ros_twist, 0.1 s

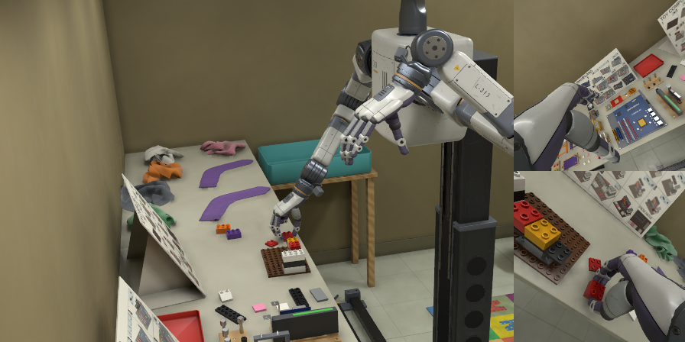R 348 -311 21, 0 0 -100, 100 5 0, 30, tips 15 25 124, 24 70 125, 6 70 125, -10 40 66, -22 39 59. L 311 451 537, 0 0 -100, -100 0 0, 96, tips 15 12 123, 21 -106 124, 4 -106 125, -13 -107 122, -28 -104 102. Base. Camera 715 1605 948, -14 -93 -34, -98 17 -7

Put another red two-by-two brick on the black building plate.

right_twist: {linear: {x: 0.000, y: 0.000, z: 0.000}, angular: {x: 0.00, y: 0.00, z: 0.00}}
right_gripper: {position: 0.012}
right_thumb: {thumb_x: 0.015, thumb_y: 0.121, thumb_z: -0.046}
right_index: {index_x: -0.010, index_y: -0.062, index_z: -0.016}
right_middle: {middle_x: -0.005, middle_y: -0.060, middle_z: -0.021}
right_ring: {ring_x: -0.006, ring_y: 0.000, ring_z: -0.016}
right_little: {little_x: 0.004, little_y: -0.002, little_z: -0.016}
left_twist: {linear: {x: 0.000, y: 0.000, z: 0.000}, angular: {x: 0.00, y: 0.00, z: 0.00}}
left_gripper: {position: 0.096}
left_thumb: {thumb_x: 0.000, thumb_y: 0.000, thumb_z: 0.000}
left_index: {index_x: 0.000, index_y: 0.000, index_z: 0.000}
left_middle: {middle_x: 0.000, middle_y: 0.000, middle_z: 0.000}
left_ring: {ring_x: 0.000, ring_y: 0.000, ring_z: 0.000}
left_little: {little_x: 0.000, little_y: 0.000, little_z: 0.000}
cmd_vel: {linear: {x: 0.000, y: 0.000}, angular: {z: 0.00}}
